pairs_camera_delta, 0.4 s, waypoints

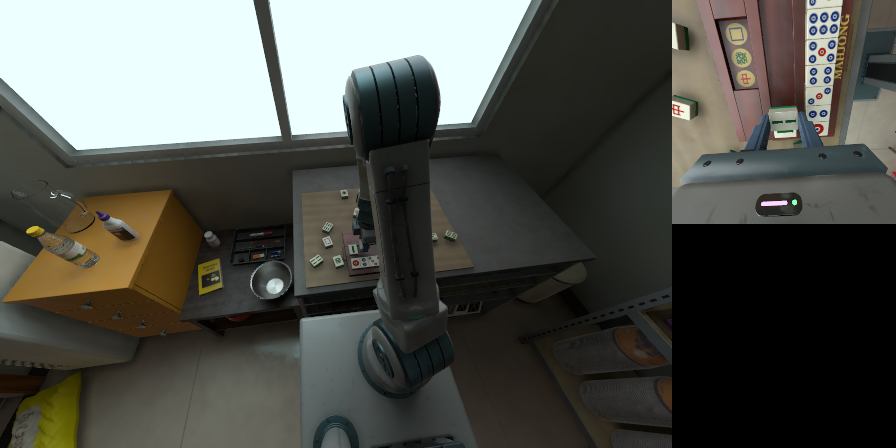R 98 68 788, 0 61 79, 14 78 -60, 39. Base. Camera 735, 0 -61 -79

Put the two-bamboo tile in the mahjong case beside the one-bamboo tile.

position x=-3 y=+2 z=+3 rotation rx=+0.0 ry=+0.2 rz=+1.1 grip=-10 | base forward=+0 left=+0 turn_left=+0.0
